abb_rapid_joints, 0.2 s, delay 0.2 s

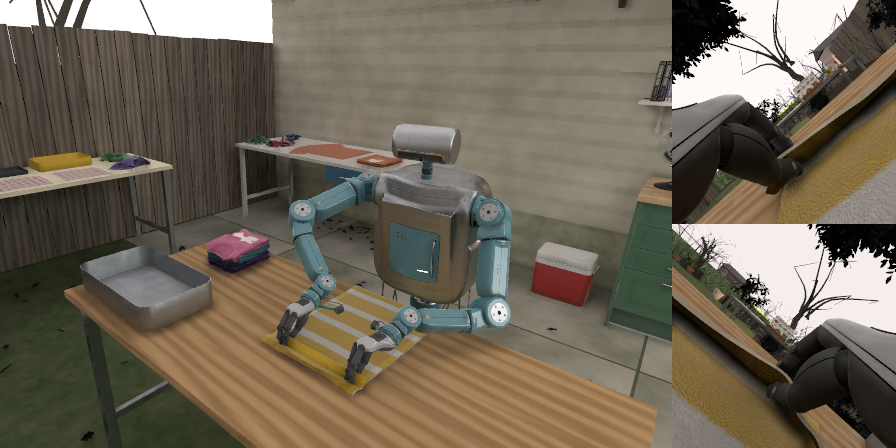R joints 89 22 -120 85 -13 -61 123, 674 -94 826, 64 6 -77, 76 7 64, 0, tips 15 39 124, 20 54 124, 4 51 126. L joints 36 19 -37 90 -25 -38 56, 668 143 827, 64 -5 -77, -76 6 -64, 0, tips 15 -37 125, 21 -53 126, 4 -51 126. Torso joints 245. Base. Camera 1403 690 1576, -72 -60 -34, -64 76 2
T_ROB_R: MoveAbsJ [89.0,21.9,-120.1,85.4,-13.4,-61.3,122.5], vmax, fine, tool0;
T_ROB_R: g_MoveTo 0.0;
T_ROB_R: Set_thumb [15.3,38.5,123.6];
T_ROB_R: Set_index [20.5,54.4,124.3];
T_ROB_R: Set_middle [4.4,51.3,125.9];
T_ROB_L: MoveAbsJ [35.6,19.2,-37.1,89.9,-24.7,-37.7,55.8], vmax, fine, tool0;
T_ROB_L: g_MoveTo 0.0;
T_ROB_L: Set_thumb [15.1,-36.9,125.2];
T_ROB_L: Set_index [21.3,-52.6,126.3];
T_ROB_L: Set_middle [4.0,-50.9,125.6];
Set_torso [245.0];
Set_base [0.0,0.0,0.0];

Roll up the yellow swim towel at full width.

T_ROB_R: MoveAbsJ [94.0,22.4,-120.7,86.6,0.4,-54.4,115.7], vmax, fine, tool0;
T_ROB_R: g_MoveTo 5.7;
T_ROB_R: Set_thumb [15.4,35.9,124.7];
T_ROB_R: Set_index [21.2,58.1,125.6];
T_ROB_R: Set_middle [4.4,57.8,125.7];
T_ROB_L: MoveAbsJ [42.3,22.8,-41.8,90.9,-7.4,-47.1,48.5], vmax, fine, tool0;
T_ROB_L: g_MoveTo 4.4;
T_ROB_L: Set_thumb [15.1,-37.2,124.0];
T_ROB_L: Set_index [21.4,-56.6,125.3];
T_ROB_L: Set_middle [3.9,-56.6,124.6];
Set_base [-0.1,0.0,0.0];
